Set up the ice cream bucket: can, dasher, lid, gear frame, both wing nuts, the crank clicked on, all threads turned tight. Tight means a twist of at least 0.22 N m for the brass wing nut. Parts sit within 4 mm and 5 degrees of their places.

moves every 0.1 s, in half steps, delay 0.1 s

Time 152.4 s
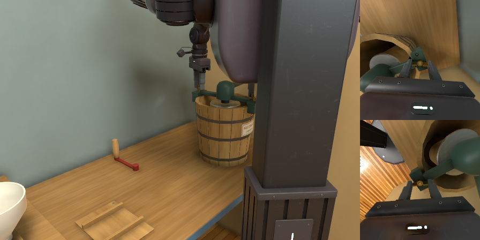C520 R570573510500600500460500592041e628456498 L521573552500600500462500592041e474480499

R502498496500550500500 L501500498500550500500e514484502
R502498496500594500500 L501500498500594500500
R502498496500614500500 L501500498500614500500
R501498498500618500500e514528509 L501500498500616500500
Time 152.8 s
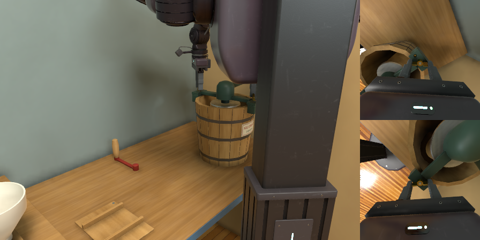C520 R570573510500600500506500600041e631461499 L521573552500600500509500600041e476475498

R501498498500618500500 L501500498500616500500
R501498498500618500500 L501500498500618500500
R501498498500618500500e511526505 L501500498500618500500
R501498498500618500500 L501500498500618500500e511494501
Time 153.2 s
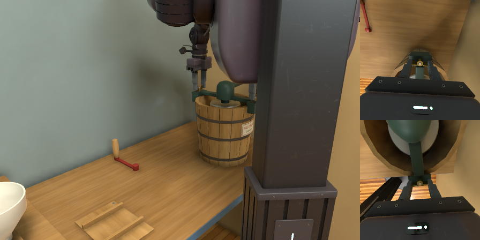C520 R570573510500600500582500557041e634467501 L521573552500600500584500555041e479469498

R501498498500618500500 L501500498500616500500e503508504
R501498498500618500500 L501500498500616500500e503508504
R503498499500616500500 L501500498500618500500e505504503
R503498499500616500500 L501500498500618500500e505504503
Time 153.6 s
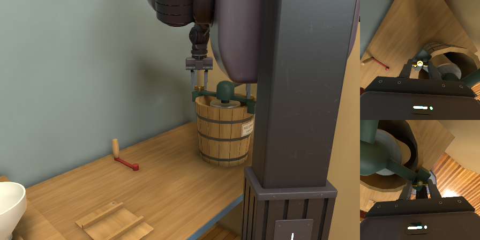C520 R570573510500600500598500482041e636471501 L521573552500600500598500480041e479470498

R503498499500618500500 L501500498500616500500e505502503
R503498499500610500511 L501500498500608500511e504504502
R504498497500568500500 L501500498500568500500
R504498497500524500500 L501500498500524500500e498514504
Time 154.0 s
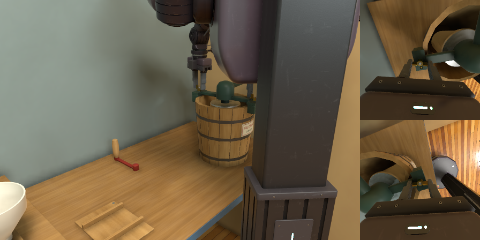C520 R570573510500600500544500410041e638477502 L521573552500600500542500409041e479469498

hold
L499500497500500500500
hold
hold
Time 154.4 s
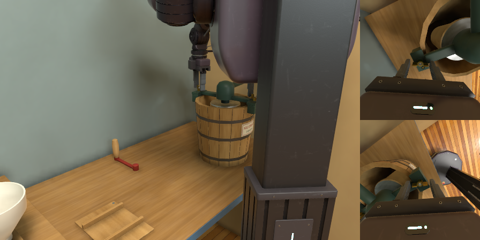C520 R571573510500600500540500408052e638477502 L521574552500600500538500407052e479471498

hold
hold
R499500497500450500500 L501498498500450500500
R499500497500400500500 L502498496500400500500
R499498497500384500500e487476499 L500500496500384500500
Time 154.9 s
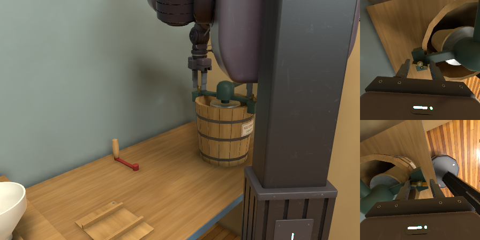C520 R570573510500600500562500422052e638476502 L521573552500600500561500420052e478472498

R501498498500384500500 L499498497500384500500
R501498498500384500500 L499498497500384500500
R501498498500382500500e486476498 L499498497500382500500e498524504
R501498498500382500500 L501500498500382500500e505506503
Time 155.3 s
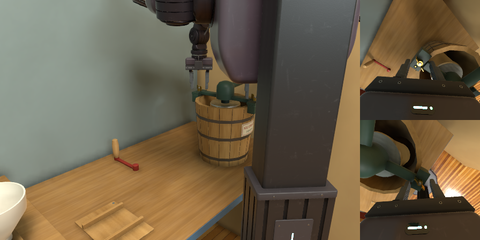C520 R570573510500600500599500511052e635469501 L521573552500600500600500509052e474480499

R501500498500384500500 L501498498502384501500
R501500498502384501500e486476496 L502498496499384502500e507504503
R499498497500382500500 L500498496500382500500e509500504
R501498498500382500500 L501498498500382500500e505504503
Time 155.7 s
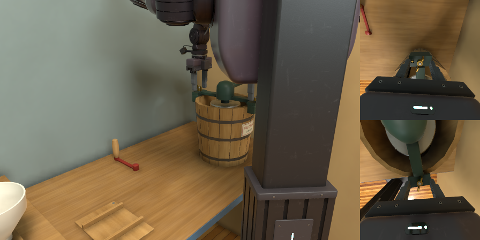C520 R570573510500600500563499578052e633465500 L521573552500600500565500576052e474480499

R501498498499384502500 L499500497500382500500e507504503
R501498498499384502500 L499500497500384500500e505504503
R501498498500390500476 L502498496500392500476e510496502
R500500496500432500500 L502498496500432500500
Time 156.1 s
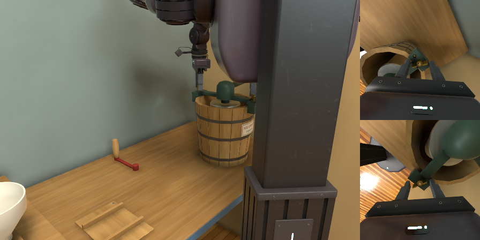C520 R570573510500600500470500595052e628457498 L521574552500600500472500596052e474480499

R499498497500478500500 L501496498500476500500
hold
hold
hold
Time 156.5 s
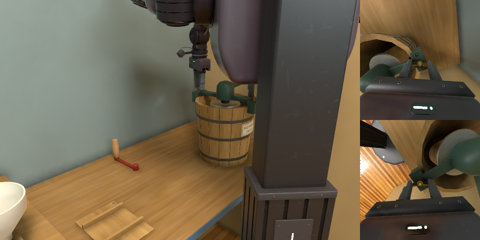C520 R570573510500600500460500592041e628457498 L521573552500600500462500592041e475480499

R502500496500508500500 L499500497500510500500
R502500496500550500500 L499500497500550500500
R502500496500594500500 L501500498500594500500
R502500496500614500500e514526509 L501500498500614500500e519474502
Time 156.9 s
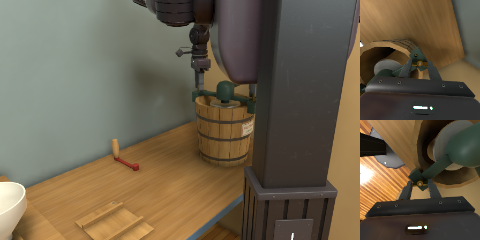C520 R570573510500600500496500600041e630460499 L521573552500600500498500600041e475478499

R502500496500618500500 L501500498500618500500
R502500496500618500500 L501500498500618500500
R502500496500618500500 L501500498500618500500
R502500496500618500500e513524506 L499500497500616500500
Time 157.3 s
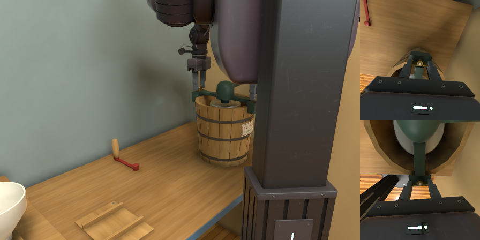C520 R570573510500600500575500566041e633466500 L521573552500600500577500563041e478472498

R502500496500618500500 L499500497500616500500e513490501
R502500496500618500500 L501500498500618500500e507504503
R502500496500618500500 L501500498500618500500e505504503
R502500496500618500500 L501500498500618500500e505504503
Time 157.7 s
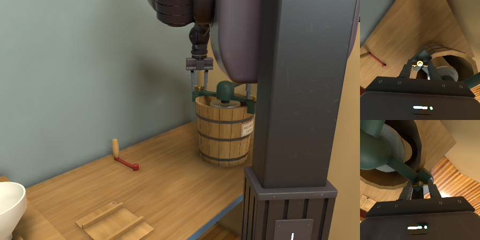C520 R570573510500600500598500482041e636471501 L521573552500600500598500479041e479470498

R502500496500620500500 L501500498500618500500e504504502
R502500496500618500500 L501500498500616500500e505504503
R502500496500610500511 L501500498500608500511e503508504
R502500496500568500500 L501500498500568500500
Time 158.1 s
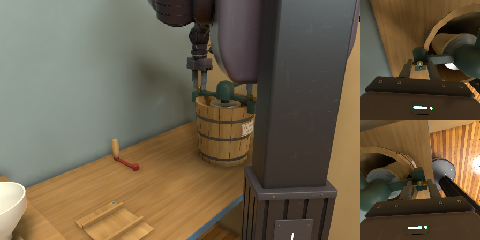C520 R570573510500600500549500413041e638476502 L521573552500600500547500412041e479470498

R502500496500524500500 L501500498500524500500
hold
hold
hold
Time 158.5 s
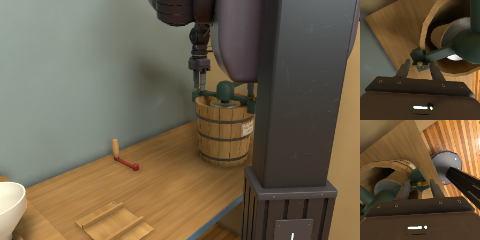C520 R570574509500600500539500408052e638477502 L521574552500600500538500407052e479470498

hold
L499498497
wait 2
R501498498500450500500 L500498496500450500500
R501498498500400500500 L500498496500402500500
R499500497500386500500 L499500497500386500500
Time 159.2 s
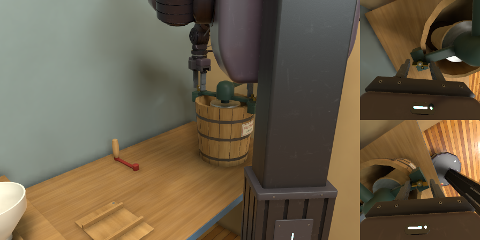C520 R571573510500600500562500422052e637475502 L521573552500600500560500420052e477473498

R499500497500384500500e486472498 L499500497500382500500
R501498498500382500500 L501498498502382501500
R501498498500382500500 L501498498502384501500
R501498498500382500500 L499498497500384500500e503516504
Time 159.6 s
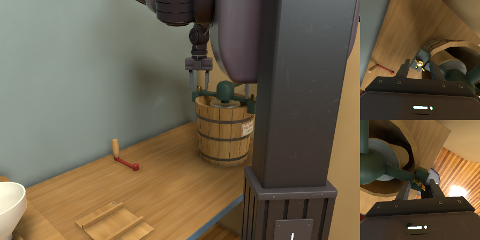C520 R570574510500600500600500499052e635469501 L521573552500600500600500497052e474479499

R501498498500384500500 L499500497500382500500e505504503
R501498498499384502500 L501498498500382500500e505502503
R499498497499382502500 L502498496500382500500e507504503
R499500497500382500500 L502498496500384500500e507504503
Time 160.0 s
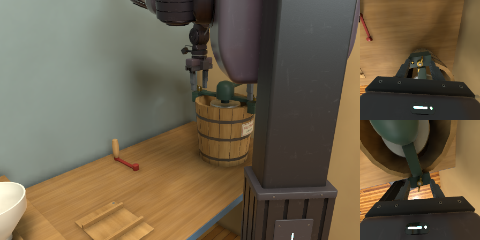C520 R570573510500600500571500570052e633465500 L521574552500600500573500569052e474480499

R501500498502384501500 L502498496500384500500e505504503
R501498498502384501500 L499498497500382500500e507504503
R502498496500390500476 L499500497500390500476e512496503
R501498498500432500500 L501498498500432500500
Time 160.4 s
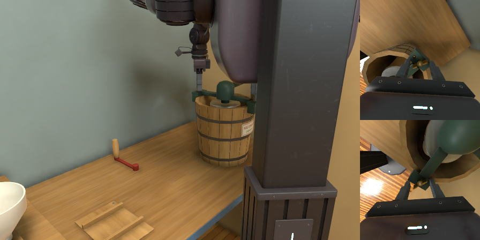C520 R570574510500600501490499600052e629459499 L521573552500600500492500600052e474480499

R501498498500478500500
hold
L502500496500500500500
hold
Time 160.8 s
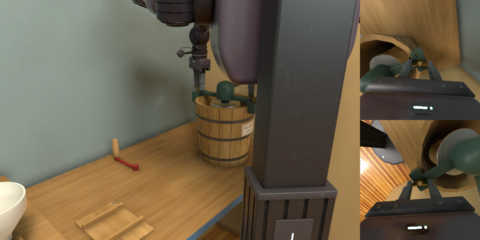C520 R570573510500600501461499592041e628457498 L521573552500600500463500593041e475479499

R502500496500508500500 L501500498500508500500
R502500496500550500500 L501500498500550500500
R502500496500594500500e509522509 L501500498500594500500
R502500496500614500500 L501500498500614500500
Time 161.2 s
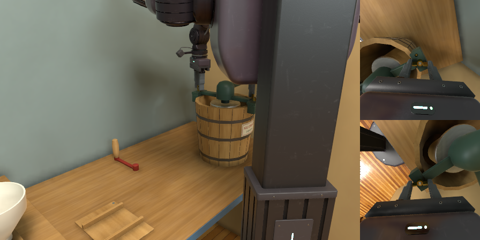C520 R570573510500600501486499599041e630460499 L521573552500600500488500599041e476477499

R502500496500618500500 L501500498500618500500e520472500
R501500498500618500500 L501500498500618500500
R501500498500620500500e516528508 L501500498500616500500
R501500498500618500500 L499500497500616500500e513488501
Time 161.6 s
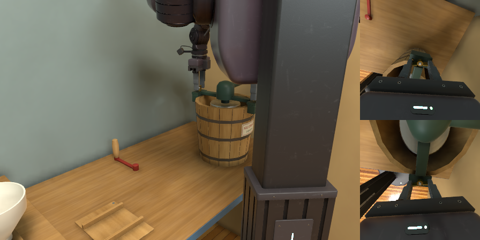C520 R570573510500600500568499573041e633466501 L521573552500600500570500571041e479471498

R501500498500618500500 L499500497500618500500e506496501
R501500498500618500500 L501500498500616500500e506500501
R501500498500618500500 L501500498500616500500e504504502
R501500498500616500500 L501500498500618500500e501508503
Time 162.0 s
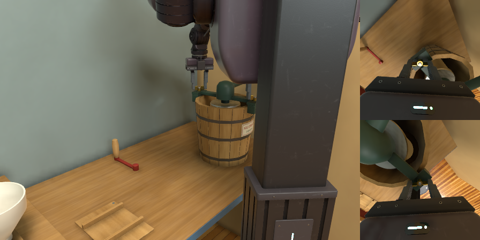C520 R570573510501600500600499492041e636472502 L521574552500600500600500490041e479470498

R501500498500614500500 L501500498500616500500e501508503
R502500496500602500500 L501500498500600500500e498516504
R502500496500584500500 L499500497500584500500
R502500496500564500500 L499500497500566500500
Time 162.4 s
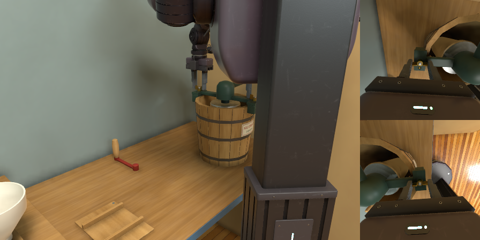C520 R570574510500600500564500423041e638476502 L521574552500600500563500422041e479471498

R502500496500548500500e497496501 L499500497500546500500e504504502
R504500497500528500500 L499500497500526500500
L499500497502512501500
hold
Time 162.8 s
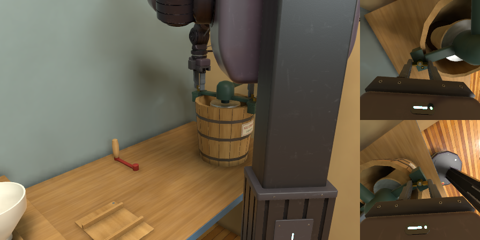C520 R570574510499600500541500409041e638476502 L521574552500600500540499408041e478471498

hold
R502500496499516497500
R502500496499526497500
R502500496500522500500
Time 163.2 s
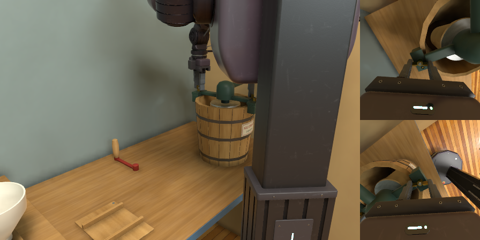C520 R570574510500600500535500406041e638476502 L521574552500600500538500408041e478471498

hold
hold
R502500496498502499511 L501500498500502500511
hold
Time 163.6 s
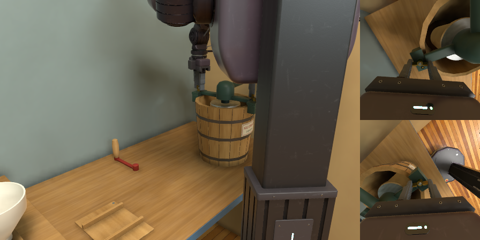C520 R570574510500600500529500404041e638477502 L521574552500600500538500407041e478471498

hold
hold
hold
hold
hold
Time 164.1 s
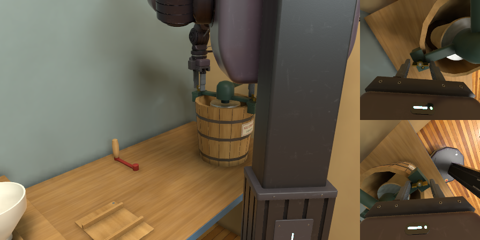C520 R570574510500600499528499404052e638477502 L521574552500600500537499407052e479471498

hold
R504484500500502500500 L497478496502492501500
R514470504500504500500e510468489 L492460494502482501500
R532472511500508500500e522458482 L478456490500458500500
R551484519500512500500e537478478 L463464485498434499500
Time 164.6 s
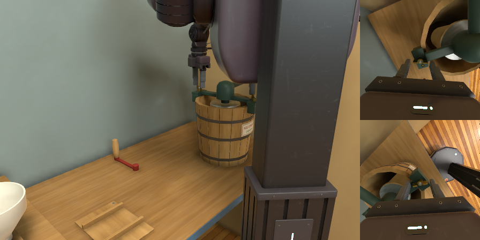C520 R573570511500600499526499403052e641471500 L520568551500600500547500412052e475468496

R554500521500514500500e542500480 L450484483500416500500
R549512518500512500500e535512486 L440506481500406500500
R530510512500508500500e517506492 L434520480500402500500
Re503502499 L432526479500400500500
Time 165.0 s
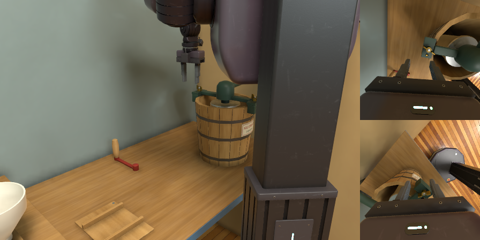C520 R584570515500600499517499401052e649471496 L508566548500600500591500459052e463472491

L433528478500400500500
L438528477500402500500
L439532478500402500500
R501500498 L440532481500400500500
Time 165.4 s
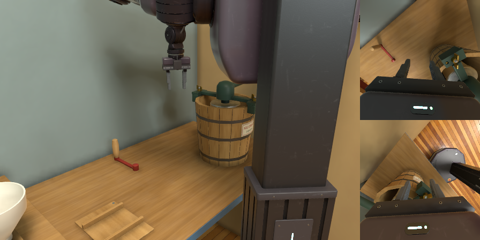C520 R584570515500600499516499401052e649471496 L493573544500600500594500534052e452479485

L440534481500400500500
L440534481500400500500e472526476
L441534479500400500500e479522479
L443534480500402500500
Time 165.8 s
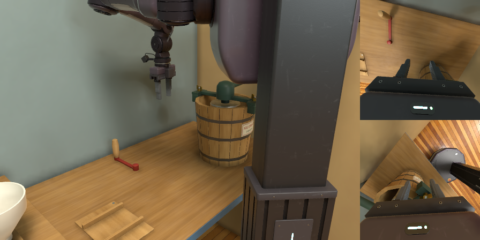C520 R584571515500600499516499401052e649472496 L480581540500600500544500590052e444485479

L443534480500402500500
L440534481500400500500
L440534481500400500500
L443536480499400502500
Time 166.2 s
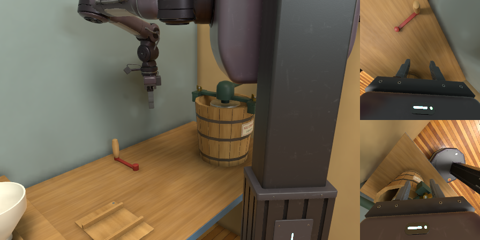C520 R584571515500600499516499401052e649472496 L466589536500600500469500595052e439492472

L445536481500400500500e489518482
L445534481500402500500
L441534479500400500500
L442534482500400500500
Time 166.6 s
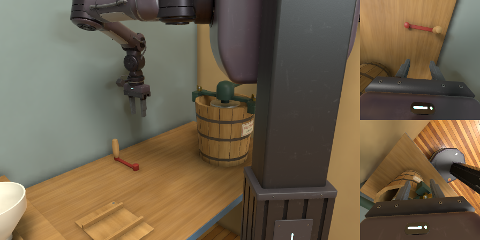C520 R584571515500600499516499401052e649472496 L453598532500600500412501547052e436496467

L442534482500400500500
L443534480502402501500
L443534480499402502500e500516496
L447530482500406500500e501514498
